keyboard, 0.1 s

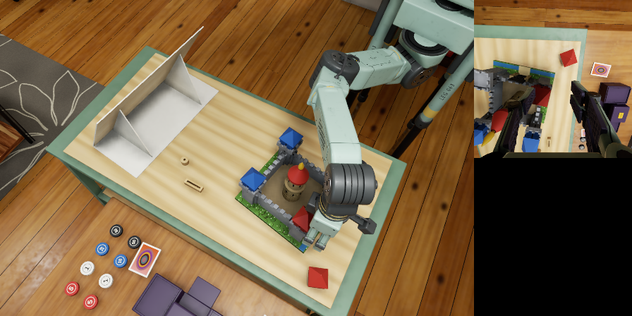R 185 771 235, 1 100 -1, -48 0 -88, 63. Base. Camera 985, 0 88 48, 100 0 0

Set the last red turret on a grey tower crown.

> d4 f16 s13 q4
